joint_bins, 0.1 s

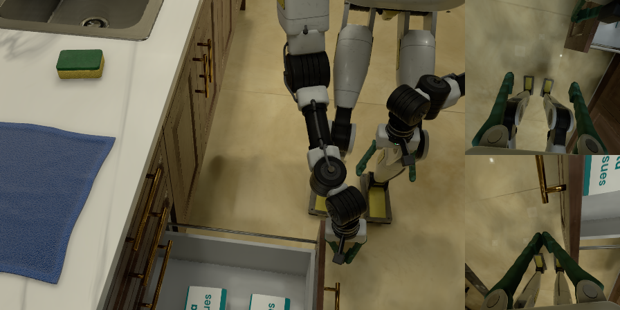R joints 52 -7 -15 53 -20 -71 35, 533 -75 242, -5 15 -99, 0 -99 -15, 0. L joints 36 1 -51 104 5 -104 46, 355 5 400, 0 0 -100, 0 -100 0, 124. Torso joints 323. Camera 1305 -263 1518, -64 -10 -76, -15 99 0

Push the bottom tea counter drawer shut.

135 127 131 114 128 136 124 0 128 128 128 128 128 128 128 255 128
